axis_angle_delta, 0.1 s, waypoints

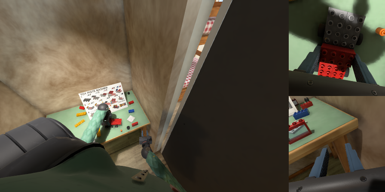R 504 210 -7, 82 47 -33, 48 -88 -5, 35. L 433 561 54, 0 -1 -100, 88 47 0, 63. Base. Head 25 45. Camera 129 39 911, 64 30 -71, 42 -91 0

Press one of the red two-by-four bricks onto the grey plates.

right position: 0.0 0.1 -0.1; rotation: -0.25 0.97 -0.01 0.3
left position: -0.1 0.0 -0.1; rotation: 0.89 0.45 0.09 0.6; gripper: 7.7
base: 0.0 0.0 0.0
head: -0.1 0.0
